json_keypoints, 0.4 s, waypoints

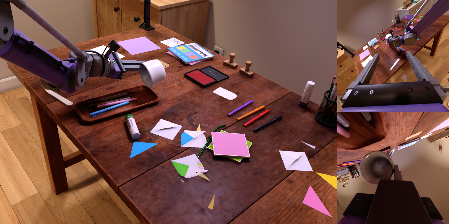R 718 -431 102, 67 -69 -28, 73 54 42, 6. L 511 4 322, 25 -89 -38, -96 -16 -25, 80. Camera -256 -573 621, 81 4 -58, 9 -99 6
{"right": {"points": [638.2, -347.5, 134.9, 708.4, -437.8, 96.4, 727.7, -423.7, 107.3]}, "left": {"points": [481.3, 110.2, 367.7, 463.5, -4.6, 309.3, 559.0, 11.6, 334.0]}}

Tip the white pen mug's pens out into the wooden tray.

{"right": {"points": [635.4, -342.8, 141.6, 705.6, -432.4, 102.1, 720.4, -422.5, 111.1]}, "left": {"points": [480.9, 110.6, 367.9, 463.1, -4.2, 309.5, 558.6, 12.0, 334.2]}}
